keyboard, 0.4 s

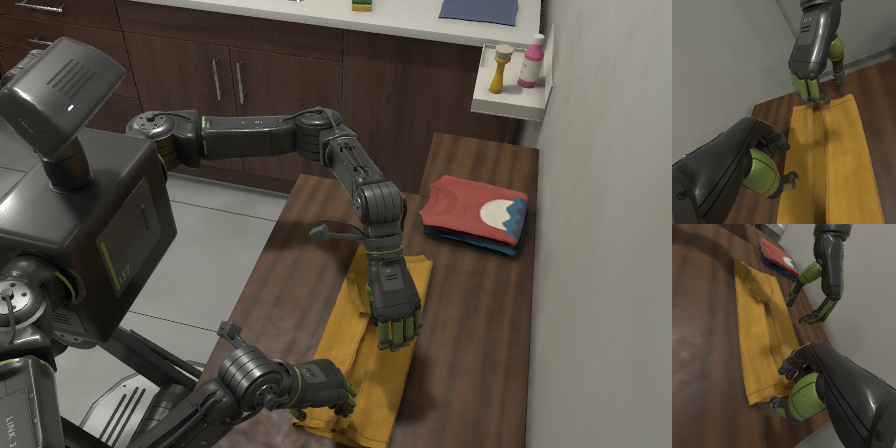R -27 871 487, 0 100 0, 82 0 57, 34, tips 15 22 124, 21 71 125, 4 71 125, -13 72 122, -28 74 109. L 82 840 608, -1 100 0, -25 -1 97, 33, tips 15 -23 124, 21 -71 125, 4 -71 126, -12 -72 122, -27 -74 109. Base. Camera 933, 0 70 72, 100 -1 0

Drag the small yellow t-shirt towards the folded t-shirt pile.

R> a5 w2 q15 L> d1 f6 s42 e11
